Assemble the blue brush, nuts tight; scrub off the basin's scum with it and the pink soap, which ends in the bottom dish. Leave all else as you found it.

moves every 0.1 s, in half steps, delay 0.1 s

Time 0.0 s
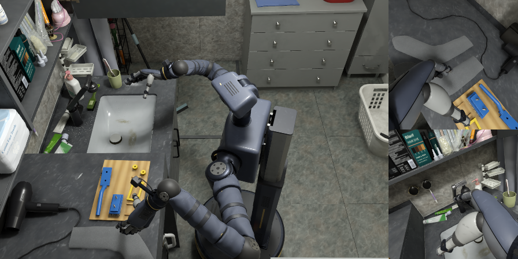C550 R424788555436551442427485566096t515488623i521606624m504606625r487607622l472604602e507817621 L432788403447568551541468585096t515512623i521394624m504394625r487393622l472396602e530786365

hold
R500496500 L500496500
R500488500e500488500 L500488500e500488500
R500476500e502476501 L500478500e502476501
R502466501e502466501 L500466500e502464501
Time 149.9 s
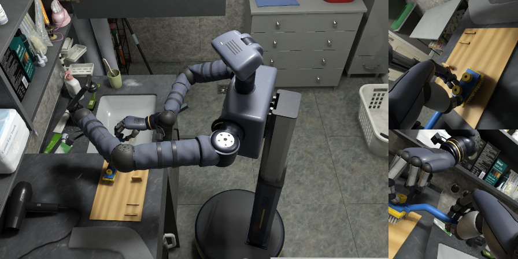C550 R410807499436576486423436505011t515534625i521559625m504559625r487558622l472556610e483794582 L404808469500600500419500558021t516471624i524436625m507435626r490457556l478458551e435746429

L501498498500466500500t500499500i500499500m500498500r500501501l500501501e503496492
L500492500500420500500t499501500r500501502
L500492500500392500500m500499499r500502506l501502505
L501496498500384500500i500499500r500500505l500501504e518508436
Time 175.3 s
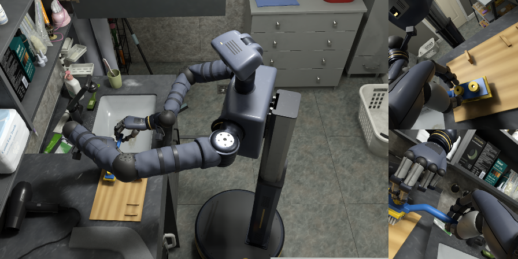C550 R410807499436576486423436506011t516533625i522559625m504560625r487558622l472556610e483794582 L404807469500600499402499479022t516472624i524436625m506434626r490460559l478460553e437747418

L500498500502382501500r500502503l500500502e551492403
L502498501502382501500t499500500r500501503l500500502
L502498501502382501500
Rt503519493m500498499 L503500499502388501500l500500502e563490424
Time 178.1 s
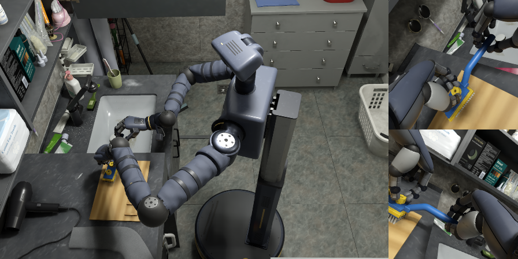C550 R411807499436576487423436506011t516533625i522559625m504559625r488557622l472556610e483795582 L405808469500600499579499438013t515467624i524440625m506438625r490460560l479461554e460751383

L500498500502576501500m500508497e494498506
L500498500501580503500l500499499e482510515
L499498502501582503500
L501502503500586500500t500485495r500499499l500499499
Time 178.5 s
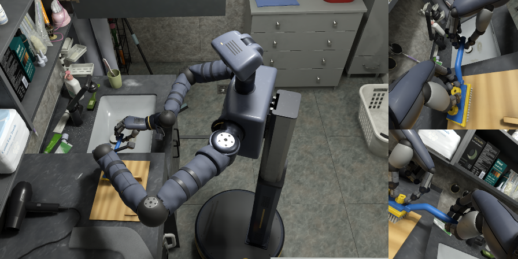C550 R410807499436576487423436506011t516533625i522559625m504559625r488557621l472556610e483794582 L404808469500600500533500406011t515466623i524441625m506438624r490459557l479460552e459752384

L501500503500598500500i498507498
L501500503500610500500t500486495i498506498m500507497r500498499l500499499
L501500503500616500500t500486496
L501502503498618499500t499491498i500502500m500503499e437502595
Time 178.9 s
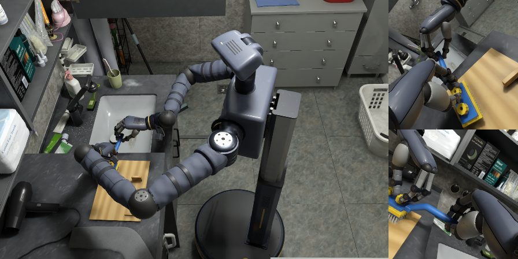C550 R410807499436576487423436506011t516533625i522559625m504559625r488557621l472556610e483794582 L404808468499600500464500407010t515467624i523443624m506439624r490458556l478459551e450756394

L503502503498620499500t498495499i500499500m501500500r499500501l501500501
L503502503497620501500r500501503l501501502e453494598
L501502504497618501500t497494498i500499500l501501503e464484591
L501502504497618501500t496493498m500499500e473458584
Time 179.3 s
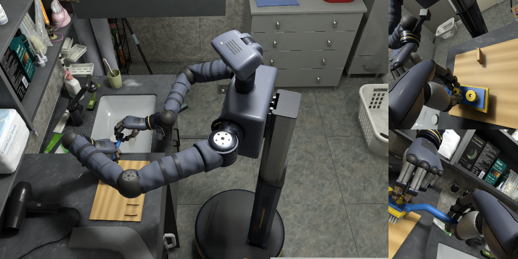C550 R410807499436576487423436506011t516533625i522559625m504559625r487557622l472556610e483794582 L404808468499600501406500467013t517469624i523442625m506440624r490458557l479459552e439756413

L501502503497620501500t494493498i500501500r500500501e481448572
L502500501496612501500e492446554
L501502498496570501500i499504499r500500501
L501502498497526501500m500501500
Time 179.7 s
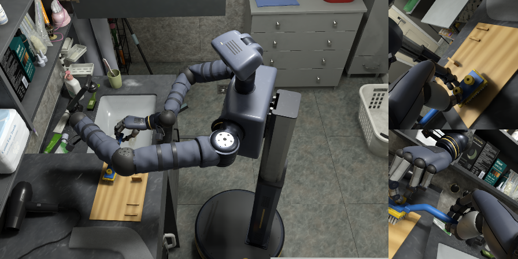C550 R410807499436576487423436506011t515533625i522559625m504559625r487557622l472556610e483794582 L404808469500600501412499548013t517467624i524439626m506439624r490458559l479459554e435746428

L499502497497506501500t496496498l500501501e500492506
hold
L500502500
Lt497497499i500504499
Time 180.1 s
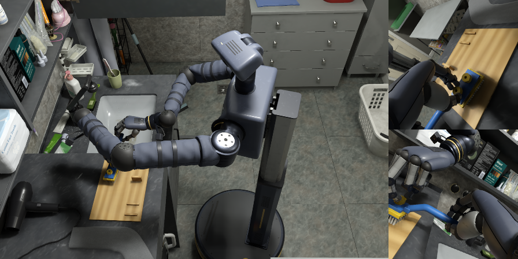C550 R411807499436576487423436506011t515533625i522559625m504559625r487557622l472556610e483794582 L404808469500600501419500558013t516467624i524439626m506439624r490458560l479460555e435744429

Lt499499500i500501500m500500501
Lt500501500i500499500m500499500
Lt500502500i500498500m500497500
Lt500503500i500497500
Lt500502500
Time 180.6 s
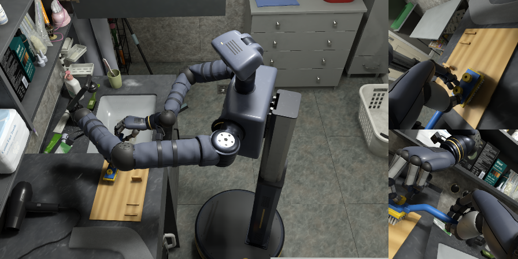C550 R411807499436576486423436506011t516533625i522559625m504559625r487557622l472556610e483794582 L405808469500600500419500558016t516469624i524437626m506437624r490458560l479460555e435744429

L499500497500492500500m500501500
L501494498500454500500i500498499m500501500r500500501
L501490498500412500500t499501501m500499501r500500502l500500502e506506470
L501494498500390500500t499502501i500499500e513504451
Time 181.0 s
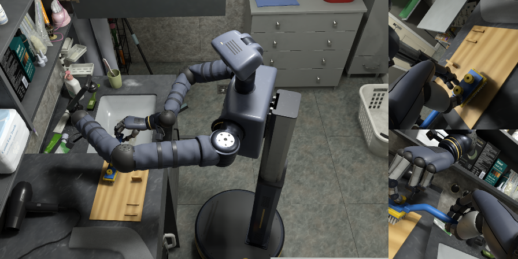C550 R411807499436576486423436506011t516533625i522559625m504559625r487557622l472556610e483794582 L405807469500600500408500539019t516470624i524435625m506437624r490458560l479460555e435745428

L501498498500394500500m500498501r500500502
L500506500500432500500r499500502l500500502
L500512500t499495500i500505500m500504500r500501504l501501503
L501510503500496500500i500506500m500505500
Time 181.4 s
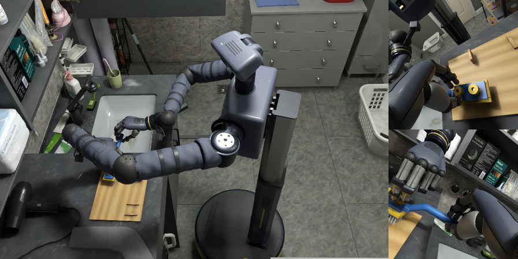C550 R410807499436576486423436505011t516533625i522559625m504559625r487557622l472556610e483795582 L405808469500600500402500479022t516472624i524434626m506435625r490458563l478460557e437747419

Lt500497500i500507500m500505500
L500502500t500501500i500502500m500505500
Lm500505500
Lt501491498i499506498m500503499
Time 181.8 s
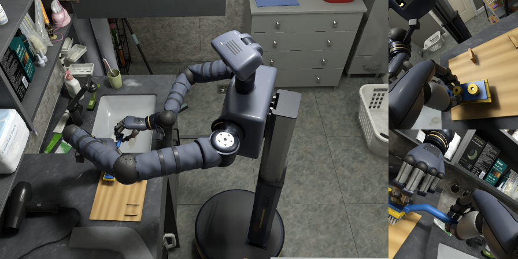C550 R411807499436576486423436505011t516533625i522559625m504559625r487557622l472556610e483795582 L405809469500600500402500479016t515471625i524439626m506440626r490459566l479461559e437747418

Lt502478493i498512496m500507496r500500498l500499498
Lt504469488i497515494m499511493r500500497l501500497
L500500500t504473490i497514495m499510494
Lm499510495r500500497l501500497
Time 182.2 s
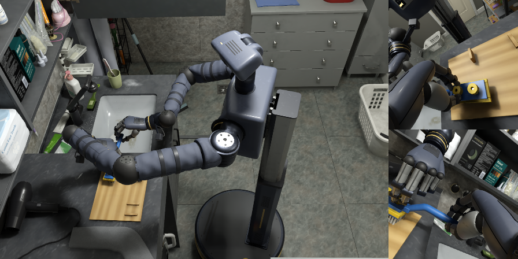C550 R410807499436576486423436506011t516533625i522559625m504559625r487558622l472556610e483795582 L405809469500600500402500479012t514467624i524440626m506442625r490459564l479461557e437747418

Lr499500497
Li497515495l500500498
Lr500500497l500500498
L500500500500506500500
L500500500500538500500r500499497l500499498
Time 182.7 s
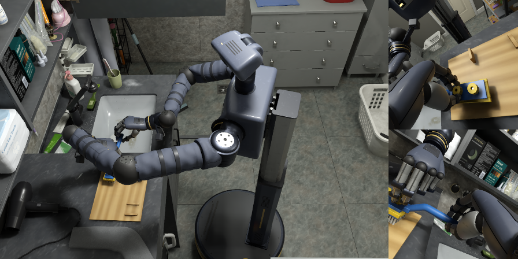C550 R410807499436576486423436505011t516533625i522559625m504559625r487558622l472556610e483795582 L405809469500600500402500479012t514467624i524440626m505442625r490460560l479461554e437747418

L500500500500568500500e487494544
L500500500500552500500t503474489i497517493m500510495r500499498l500499498
L500500500500520500500t502470487i497519492m500510495r500499498
Lt501467485i497521492m500511495l500499499
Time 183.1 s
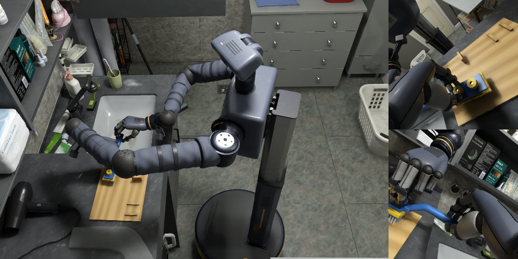C550 R410807499436576486423436505011t516533625i522559625m504559625r487557622l472556610e483794582 L404809469500600500401500512011t518468624i523439626m505444624r490459558l479460552e436747424

Lt501466484i497522491m500511494r499499499
Lr499499499
Lt500466484l500499500
L500500500500504500500
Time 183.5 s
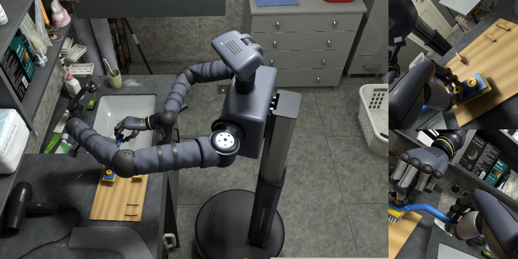C550 R411807498436576486423436505011t516533625i522559625m504559625r487557622l472556610e483795582 L405809469500600500401500513011t517467624i526439626m506443624r490458556l478459551e436747425

L501500498500524500500
L501500498500540500500
L500500500499530502500
L500500500499512502500
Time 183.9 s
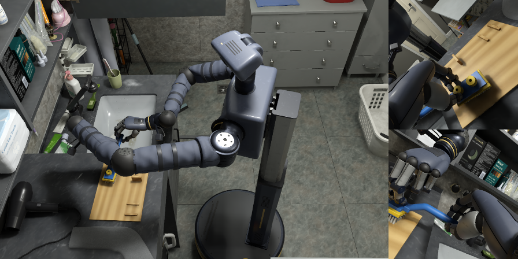C550 R411807499436576486423436505011t516533625i522559625m504559625r488557622l472556610e483795582 L405809469500600500404500528010t517467624i527440626m506443624r490457556l478458551e435747426

hold
hold
Lt499482494i496510496m500506497
Lt500501500i500500501m500501500
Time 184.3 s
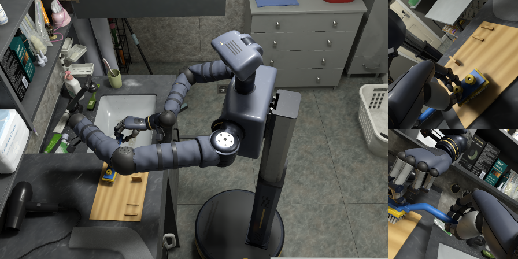C550 R410807499436576486423436505011t516533625i522559625m504559625r488557622l472556610e483795582 L404809469500600500406500533010t518466624i528440626m506443624r490457556l478458551e435747427

Lt500501500i500498500m500499500
Lt500502500i501497500m500497500
Rt500519494i498486495 Lt499503500i500496499m500496500
Lt499504499i499494499m500493500r500501502l500501501
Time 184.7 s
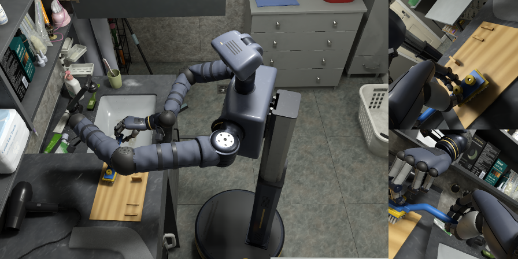C550 R410807499436576486423436506011t516533625i522559625m504559625r487557622l472556610e483795582 L404809469500600500406500533015t518470625i528437626m506441625r490457556l478458551e435747427

Lt498504499i498496499m500493500r501503503l500500503
Lt498502500i497498500m501495501r500502506l500501504
Lt498500500i497501500m501498500r500501504l501503504
Lr500500503l501502505
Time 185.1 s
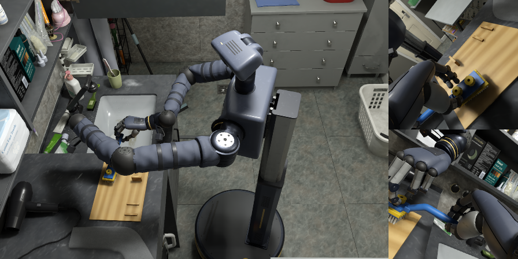C550 R410807499436576486423436506011t516533625i521559625m504559625r487557622l472556610e483795582 L404809469499600500406499533025t516474624i525433625m506434625r490460560l478459554e435747427

L500496500500476500500m500501500r500500502e503496491
L499488497500434500500r500500502
L499486496500404500500r500500502l500500502e514500448
L501494496501394498500r500500502e524500430
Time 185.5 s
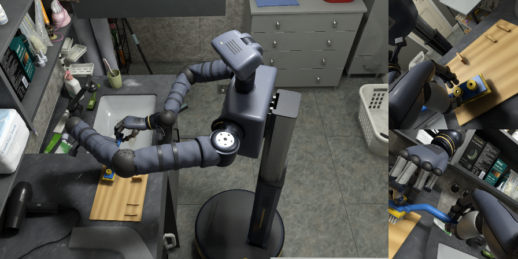C550 R410807499436576486423436506011t516533625i521559625m504559625r487557622l472556610e483794582 L404807469499600500400499503023t515473624i524434625m506434625r490460563l478461558e436746424

L501498498503394499500r500500502
L500498500502392501500r500500502e539496414
L500498500500392500500l501500500
L502498501502392501500
